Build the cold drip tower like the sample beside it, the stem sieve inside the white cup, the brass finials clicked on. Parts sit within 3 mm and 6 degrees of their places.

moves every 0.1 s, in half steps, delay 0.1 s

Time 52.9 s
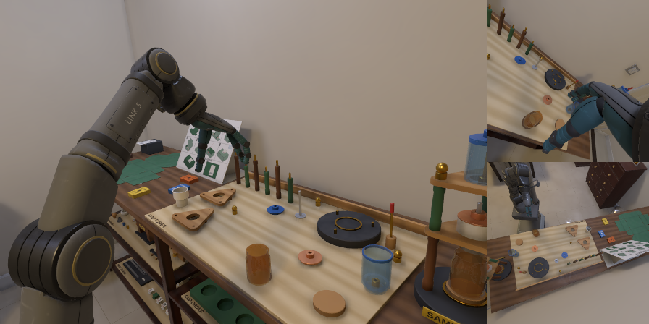C517 R485545400500600500591500541081t513490603i518589604m503590605e442549330

R501500498
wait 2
Re496488489
Re493478484
Re491468477
Re489464475
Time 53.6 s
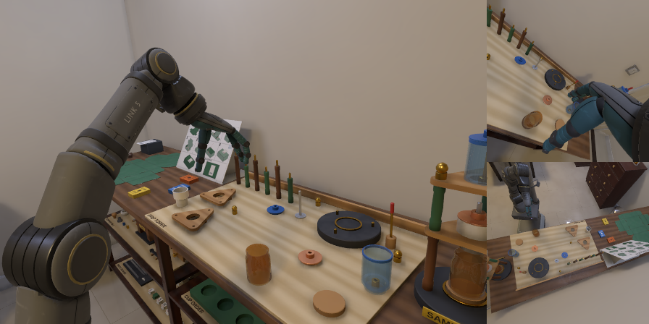C517 R485545400500600500591500541081t513490603i518589604m503590605e442548329

Re489460473
Re488456471
Re486450470
R503502500e486446470
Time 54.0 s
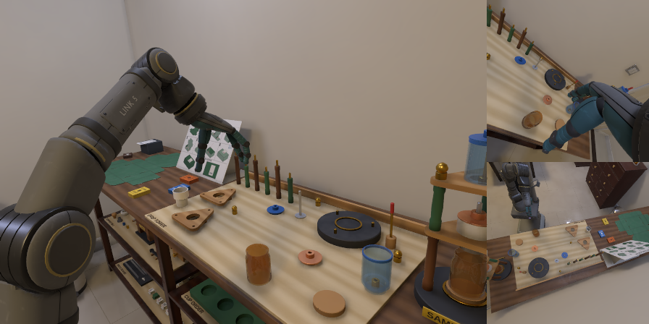C517 R485545400500600500591500541081t513490603i518589604m503590605e440542325

Re486444470
Re488442471
Re488440471
Re488438474
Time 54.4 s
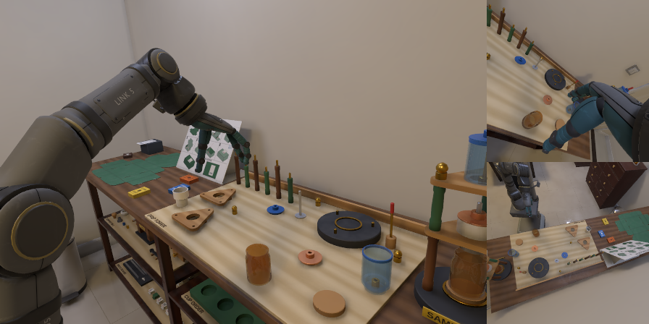C517 R485546400500600500591500542081t513490603i518589604m503590605e438534320

R501500498e488438477
Re490438478
Re490438481
Re491438482
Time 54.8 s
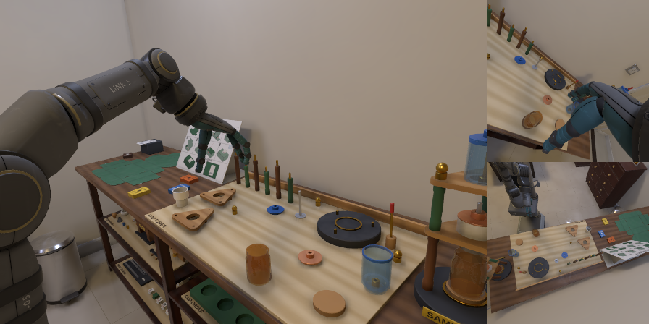C517 R485546400500600500591500541081t513490603i518589604m503590605e437524317

Re493438486
Re495440488
Re496442489
Re496442492
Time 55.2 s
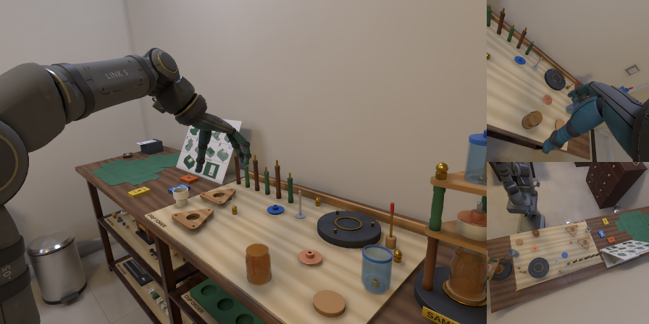C517 R485546400500600500591500541081t513490603i518589604m503590605e435514314

R501498498e496442492
Re497442495
Re498442496
Re497446497
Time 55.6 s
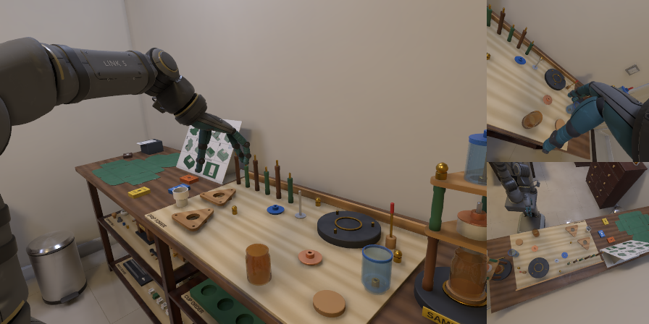C517 R485546400500600500591500541081t513490603i518589604m503590605e435505313

Re498452499
R501498498e500458500
Re500466500
Re500472500
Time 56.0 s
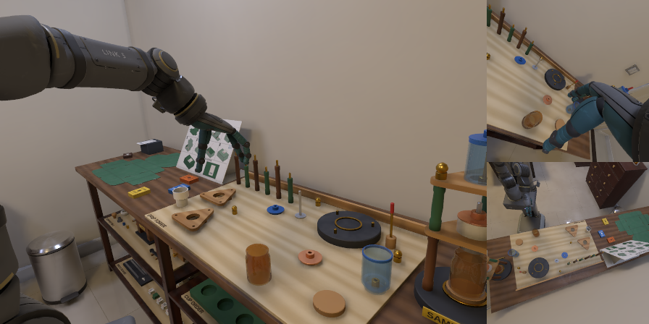C517 R485546400500600500591500541081t513490603i518589604m503590605e435497313

hold
Re500484500
hold
hold
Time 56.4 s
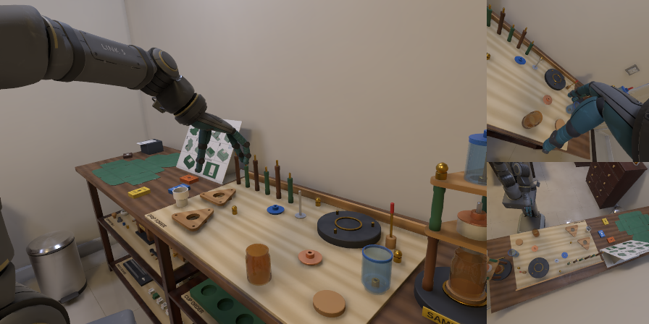C517 R485546400500600500591500541081t513490603i518589604m503590605e435494313

hold
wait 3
R501500498e500486500
Re502476501
Re502464504
